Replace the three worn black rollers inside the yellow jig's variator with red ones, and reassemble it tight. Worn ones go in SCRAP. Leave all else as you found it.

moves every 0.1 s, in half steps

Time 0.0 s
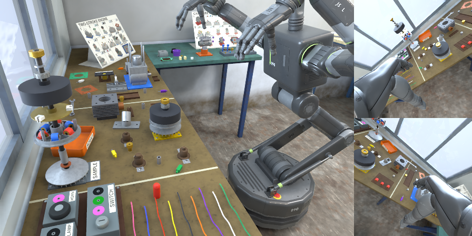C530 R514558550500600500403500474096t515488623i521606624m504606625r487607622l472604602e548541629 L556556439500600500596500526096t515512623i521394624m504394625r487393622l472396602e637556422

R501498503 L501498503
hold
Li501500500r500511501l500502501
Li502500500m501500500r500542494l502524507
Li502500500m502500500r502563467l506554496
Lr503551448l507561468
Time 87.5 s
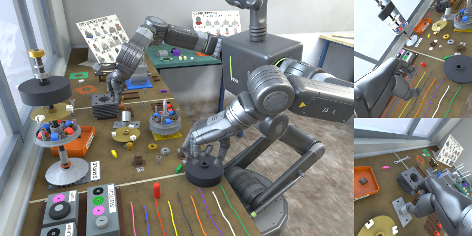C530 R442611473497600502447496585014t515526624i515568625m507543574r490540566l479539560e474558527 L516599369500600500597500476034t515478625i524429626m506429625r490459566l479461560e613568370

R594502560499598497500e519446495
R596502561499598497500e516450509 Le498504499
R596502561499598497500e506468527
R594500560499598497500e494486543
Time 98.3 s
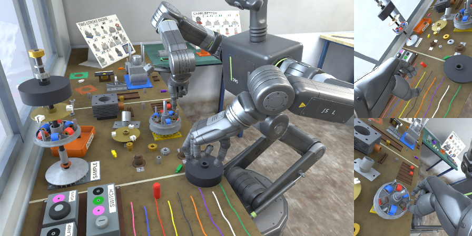C530 R495613465500600500497500600012t515528624i515566626m507543574r490541566l479539560e486545511 L516600369500600500597500476034t515478625i524429626m506429625r490459566l479461560e613568370

R499504491498534499500e489530491
R502502496498516499500e491522496
hold
hold
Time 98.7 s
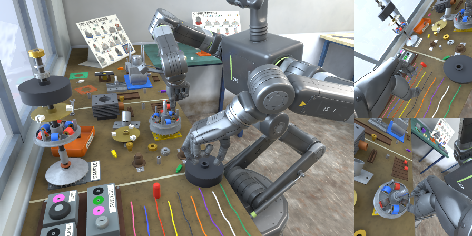C530 R495613463500600500513500599012t515528624i515566626m507543574r490541566l479539560e484549511 L516599369500600500597500476034t515478625i524429626m506429625r490459566l479461560e614567371

hold
hold
R500506504
R500514504
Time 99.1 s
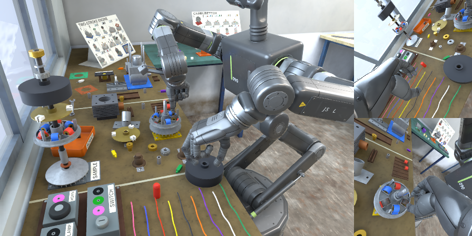C530 R495614463500600500512500599012t515528624i515566626m507543574r490541566l479539560e484550511 L516599369500600500597500476034t515478625i524429626m506429625r490459566l479461560e614567371

R500524504
R500530504
R501530503
R501526503
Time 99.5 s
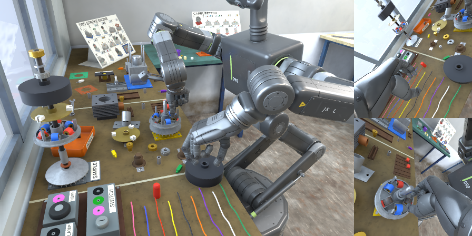C530 R495620463500600500512500599012t515528624i515566626m507543574r490541566l479539560e483553510 L516599369500600500597500476034t515478625i524429626m506429625r490459566l479461560e614567371

R501518503
R503512503t500503500i500496500
R501506503t500505500i500494500
R501502503i500494500
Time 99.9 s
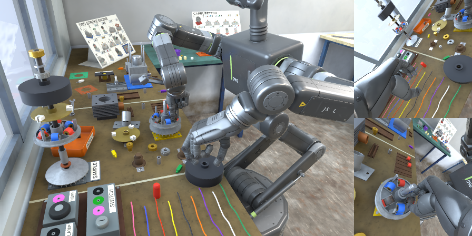C530 R495623463500600500512500599007t515531624i515562626m507544574r490541566l479539560e483554510 L516599369500600500597500476034t515478625i524429626m506429625r490459566l479461560e614567371

Rt500504500i501494500
Rt500501499i500497499
Rt500506498i501493497m500500499r500500499l500500499
Rt501510497i502489496m500500497r500500497l501500497
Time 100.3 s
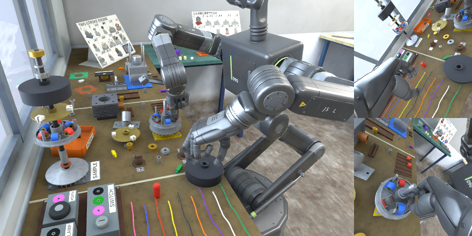C530 R495623463500600500512500599006t515531624i516559625m507544574r490541565l478539559e483554510 L516599369500600500597500476034t515478625i524429626m506429625r490459566l479461560e614567371

Rt502513496i502489496
Rt502512497m500500497r500500497l501501497
R501498503m500500497r500500497l501500497
R501494503m500500497
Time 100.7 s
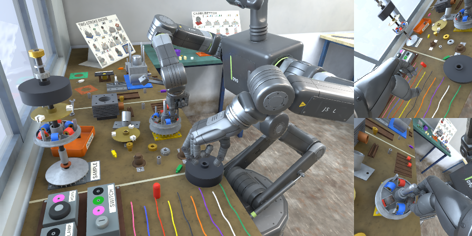C530 R495623463500600500512500599005t515532624i516559625m507544569r490540561l479539555e483554510 L516599369500600500597500476034t515478625i524429626m506429625r490459566l479461560e614567371

R501486503m500500497r500500497l500500498
R501474503
R501466503m500500497r500501497l500500498
R501452503500496500500
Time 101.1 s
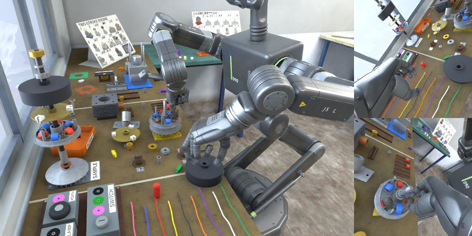C530 R495618463500600500512500599005t515532624i516559625m507544566r490541558l479540553e483552511 L516599369500600500597500476034t515478625i524429626m506429625r490459566l479461560e614567371

R501436503500490500500m500500497l500501498
R499420502500468500500e523450501
R499410502500440500500m500501498r499501499e537428505
R485416500501420503500e539426510
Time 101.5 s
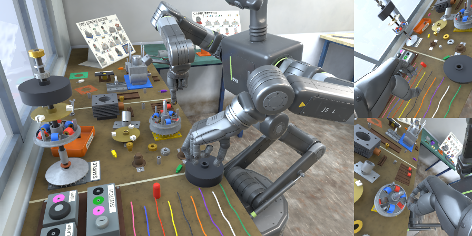C530 R495603463500600500485500599005t515532624i516559625m507545564r490542557l479541552e487543512 L516599369500600500597500476034t515478625i524429626m506429625r490459566l479461560e613567370

R459434493501416503500m500501499r499501499l500501499e532438516
R429466487501426503500e512468518
R405492483502436501500e494496515
R391510480501444503500
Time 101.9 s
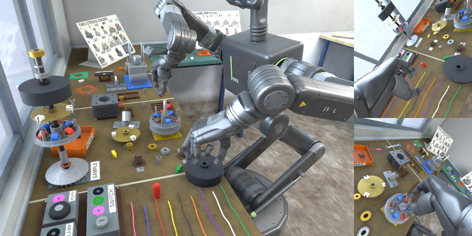C530 R480597460499600501440499580006t515532624i516559625m507545563r490542556l478541551e490535516 L516599369500600500597500476034t515478625i524429626m506429625r490459566l479461560e613567370

R389516479501448503500
R388516478500448504500
R389516479500448504500
R389518479500448504500
